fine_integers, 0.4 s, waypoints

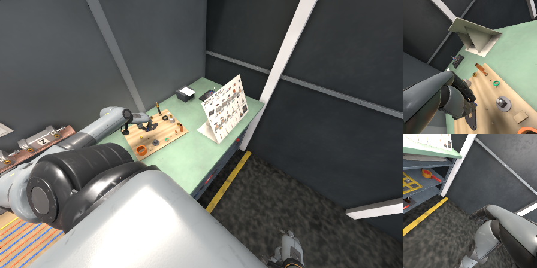R 293 -197 834, 1 1 -100, 100 0 1, 96, tips 17 -13 122, 29 106 123, 6 107 125, -18 107 121. L 303 638 936, 8 17 -98, -98 17 -5, 1, tips 16 -38 123, 24 -56 125, 6 -55 124, -13 -41 61. Base. Head 40 52. Camera 108 49 1544, 48 40 -78, 64 -77 0
29325,-19707,83416,22205,22220,178,9600,1684,-1275,12192,2906,10600,12348,560,10704,12460,-1797,10684,12107,30253,63783,93551,-19219,22656,1200,108,1620,-3807,12349,2428,-5586,12481,560,-5546,12439,-1330,-4101,6078,0,0,0,6984,9002

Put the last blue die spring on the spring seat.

29355,-19704,83407,22208,22220,172,9600,1682,-1267,12195,2905,10594,12351,560,10697,12462,-1797,10676,12109,32293,62945,94320,-13163,26638,589,0,1685,-4163,12261,2431,-5323,12396,560,-5393,12366,-1328,-4103,6069,-7,1,-2,6975,8999
